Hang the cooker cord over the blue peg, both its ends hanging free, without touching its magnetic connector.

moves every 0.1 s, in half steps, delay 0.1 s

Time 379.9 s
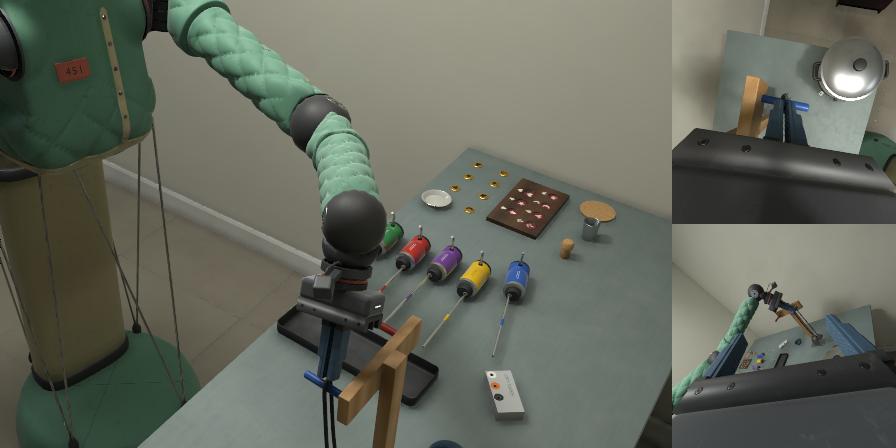C536 R387669447599507492490543410110e281760517 L508712448489589455418517555005e502694597

L498498504
hold
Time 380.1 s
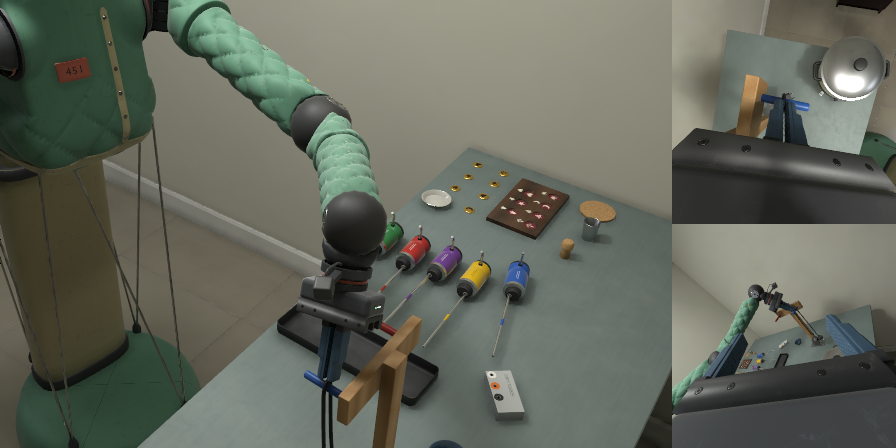C536 R387669448599507492490543410110e281759517 L508712449489588455418518555005e502695597

hold
hold
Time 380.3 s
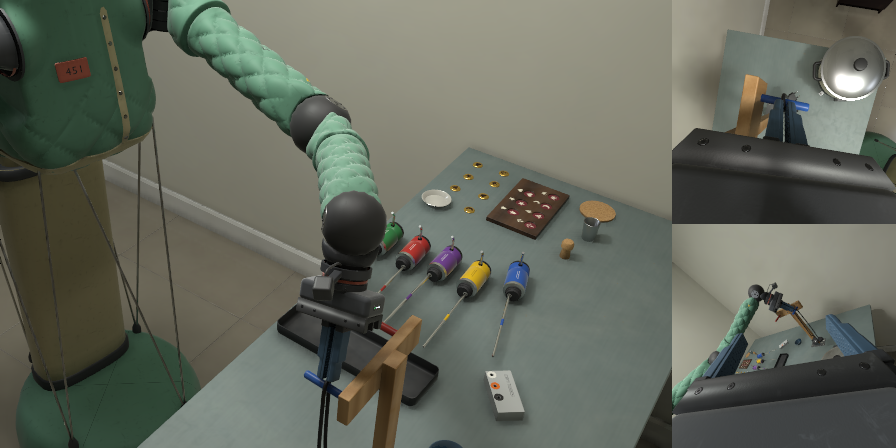C536 R387669448599507492490543410110e281760517 L508712449489588455418518555005e502695597

hold
hold
